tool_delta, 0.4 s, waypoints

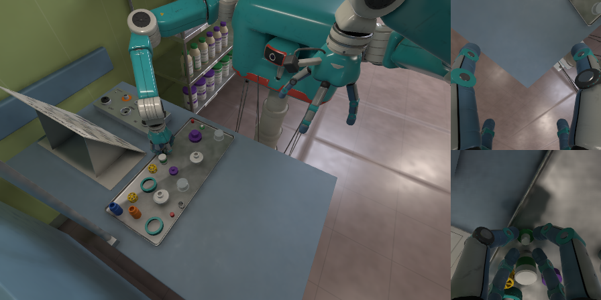R -218 693 509, 1 100 0, 70 -1 -71, 27, tips 0 -20 123, 20 0 123, 0 20 123, -20 0 123. L 198 300 338, 0 100 0, -85 1 52, 126, tips 0 73 123, 73 0 123, 0 -73 123, -73 0 123. Base. Camera 1578, 3 81 59, 100 -3 0

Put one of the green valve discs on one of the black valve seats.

R499500509500500500501t500499500i501500500m500500500r500500500 L500500499t500500500 B500500500
